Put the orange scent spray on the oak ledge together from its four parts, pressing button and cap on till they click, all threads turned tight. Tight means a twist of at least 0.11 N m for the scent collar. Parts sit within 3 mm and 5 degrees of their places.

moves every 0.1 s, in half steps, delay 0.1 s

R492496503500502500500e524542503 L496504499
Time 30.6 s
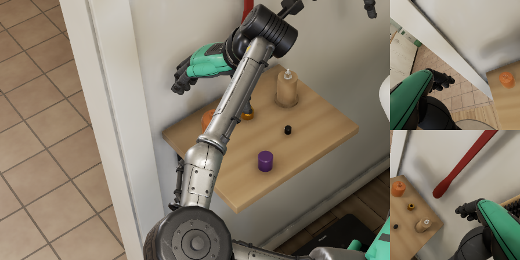C549 R560700501500600499417500556096t515488623i521606624m504606625r487607622l472604602e659669485 L499700444499600500581500441096t515512623i521394624m504394625r487393622l472396602e482678350

R499490513
R499496507500500500500e531550504
R496508499500492500500e531552504
R497518494499484499500e537554501
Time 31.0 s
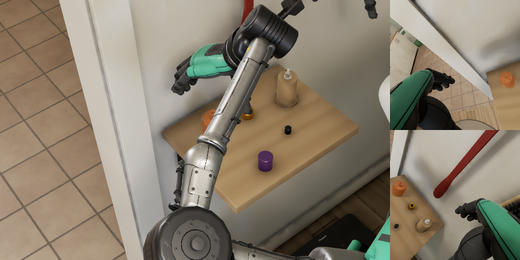C549 R562700502500600499417500556096t515488623i521606624m504606625r487607622l472604602e659669484 L499700444499600500581500441096t515512623i521394624m504394625r487393622l472396602e482678350

R497528486499478499500e540558498 L496504499
R494532480500472500500e539556496
R488536472500466500500e537560498
R482534464501460501500e525584515
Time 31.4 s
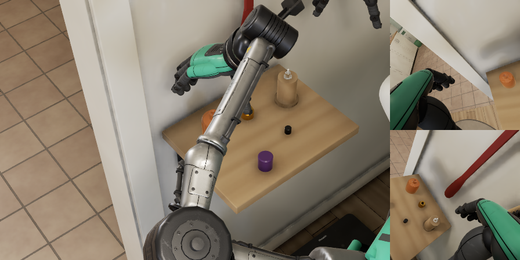C549 R563706498500600499409500541096t515488623i521606624m504606625r487607622l472604602e662675485 L499700444499600500581500441096t515512623i521394624m504394625r487393622l472396602e482678350

R480550460497460497500e508608529
R477532460500462500500e517574508
R476518461503466503500e530512476
R482510470503474503500e549480458
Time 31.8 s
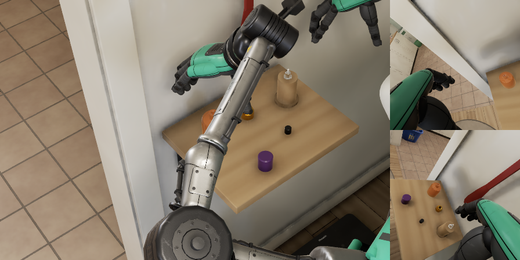C549 R562713491498600499401499516096t515488623i521606624m504606625r487607622l472604602e659695494 L499700445499600499581500441096t515512623i521394624m504394625r487393622l472396602e482677350

R486512477500482500500e545478460
R490508488
hold
R490502499501498499500
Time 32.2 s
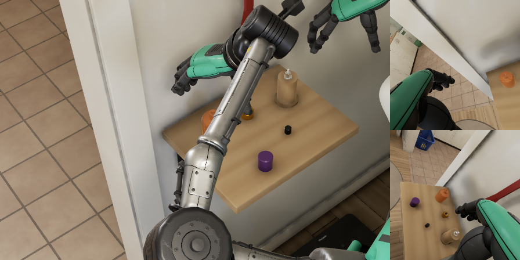C549 R561715487497600500400497506096t515488623i521606624m504606625r487607622l472604602e660696494 L499700444499600500581500441096t515512623i521394624m504394625r487393622l472396602e482678350

hold
hold
hold
hold
R487502499
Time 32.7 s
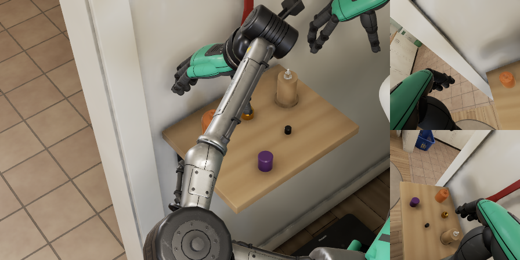C549 R561715487497600500400497506096t515488623i521606624m504606625r487607622l472604602e660696494 L499700444499600500581500441096t515512623i521394624m504394625r487393622l472396602e482678350

R487504499
hold
R489502498
hold
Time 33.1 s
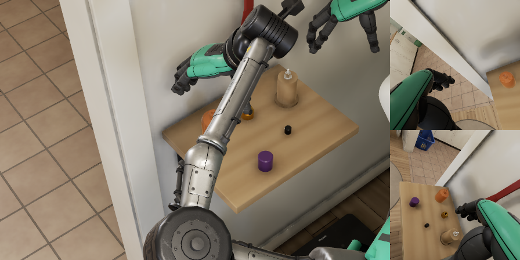C549 R561715487497600500400497506096t515488623i521606624m504606625r487607622l472604602e660696494 L499700444499600500581500441096t515512623i521394624m504394625r487393622l472396602e482678350

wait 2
Rr500498500
Ri501500500m501500500r500475500l501490505
Ri502500500m502500500r501445484l504460505
Ri502500500r502443458l507439483
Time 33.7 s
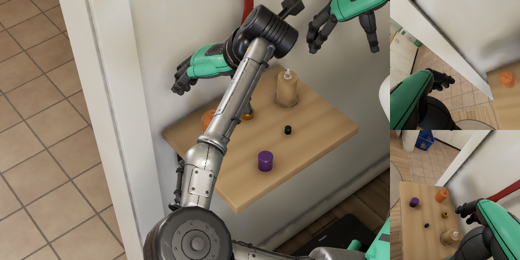C549 R560715487497600500400497506096t515488623i522605624m505606625r487588622l473597606e660697494 L499700444499600500581500441096t515512623i521394624m504394625r487393622l472396602e482678350

Rr502465448l506451456
Rr501490464l503479458
Rr501499486l500498476
hold
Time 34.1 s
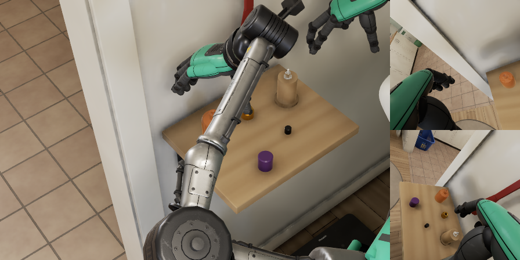C549 R560715487497600500400497506096t515488623i523606624m506606625r490540568l479538565e660697494 L499700444499600500581500441096t515512623i521394624m504394625r487393622l472396602e482678350

R490504499t500503501i500494501m500497500r500500499l500501496 L494506500503500497500t500497501i500503501m500503500r500503500l500502501
R483508504500500497500t500509501i500488501m500491500 L490516505510500493500t500492501i500508501m500509500r500509500l500506503
R478516509t500511501i501486500m500488500 L486530512518500487500t500495501i500504501m500501500r500506500l500504502
R469524515500500500500t500511500i501488500m500488500 L481548518525500482500t500478503i500511502m500507500r500506500l500505503
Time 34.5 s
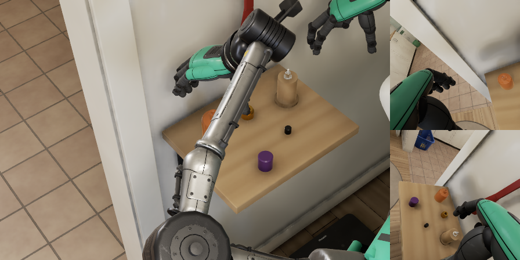C549 R560716488497600500400497507088t515494624i523595626m506600625r490540566l478539560e659697494 L498701445502600504581501441091t515506624i521401626m504400625r488400622l472400604e482679349

R465530520500500500500t500512500i500488500m500488500 L477560522527498479500t500496500i500504500m500505500l500499500
R466532523t500512500i500487500m500488500 L477564525529498478500r500503500l501500500
R466532523501502499500t500513500i500488500m500488500 L477562528529500478500t500498500i500499500m500502500l500502501
R467532524t500512500i500488500m500488500 L478564526529500478500t501477500i500511501m500508500
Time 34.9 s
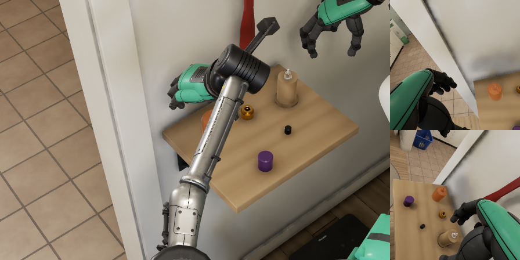C549 R555722493497600500400497507057t515509624i524579625m506584625r490540566l478539560e657699496 L495712450515596522581501442080t515500625i521405626m504404625r488404622l472401605e479689343

R466532523t500510500i500495500m500488500 L478564526527498479500t500503499i500500499m500501500l500502501e496534496
R467534524500500500500t500509500i500496500m501495500 L478566526529498480500m500498500
R467532524500502500500t500503500m501495500 L480564528529500480500
R468532525t500503500 L481566526529500478500
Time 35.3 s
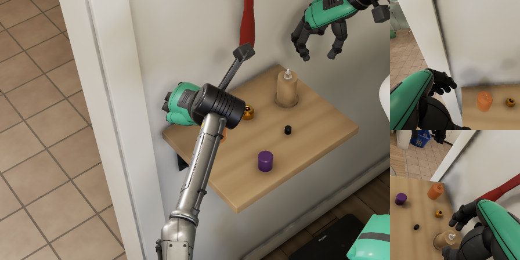C549 R550728497496600500400496509034t515522624i524570625m506572625r490540566l478539560e653702499 L491725457527587540582501443078t515499625i521406625m504406625r488404622l472403606e478699337

R468532525501502501500t500503499i500498499m500497499 L480566528529498478500i500499500
R468534525t501511498i499494499m499495498r500500497l501500498 L481568529529498478500
R470534524t500501500i500501500m499500500r501500500l501500500 L483566528529498480500
R471532525500502500500i500502501m500502501r500500501 L483566528529498480500
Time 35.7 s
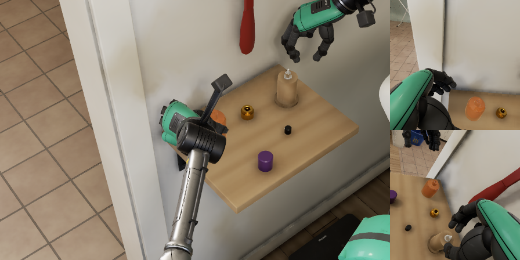C549 R544735503496600501401496510023t516529623i523566625m506567624r490540565l479539558e648706501 L489738464540571558582501443082t515502624i521404625m504405625r488404622l472403606e479712334

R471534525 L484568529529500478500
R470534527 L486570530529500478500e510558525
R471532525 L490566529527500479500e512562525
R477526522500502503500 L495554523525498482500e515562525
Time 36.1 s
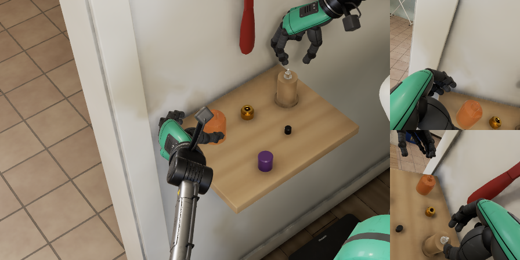C549 R540740508496600501401496511029t515525624i524569626m506570625r490540566l479539559e645709502 L487749469547554570583500444082t515502624i521404625m504405625r488404622l472403606e481720334

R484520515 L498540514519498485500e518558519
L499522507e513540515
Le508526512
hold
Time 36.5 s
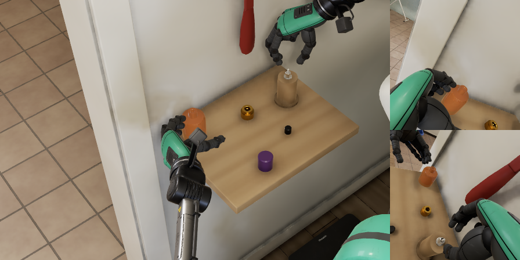C549 R538743511494600501401494512030t515525624i524569626m506570625r490540566l479539559e644711502 L487755472550542576583500445082t515502624i521404625m504405625r488404622l472403606e483728336

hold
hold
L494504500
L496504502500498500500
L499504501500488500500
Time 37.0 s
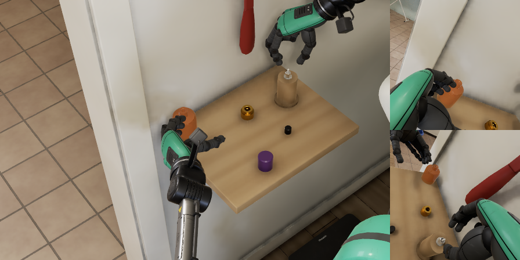C549 R538743511494600501401494512030t515525624i524569626m506570625r490540566l479539559e644711502 L487755472550542576583500445082t515502624i521404625m504405625r488404622l472403606e483729336

L501504501500476500500
L500504503500464500500
L499504504501460499500
L500504506501458499500e544572541
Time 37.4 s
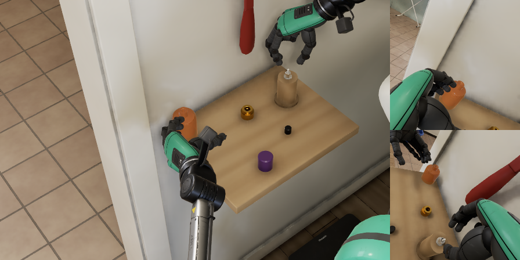C549 R538743511494600501401494512030t515525624i524569626m506570625r490540566l479539559e644711502 L487755472538543582591500458082t515502624i521404625m504405625r488404622l472403606e488739336

L500504506501458499500
L500504506501458501500
L502506504500458500500e541550565
L503504506501458499500
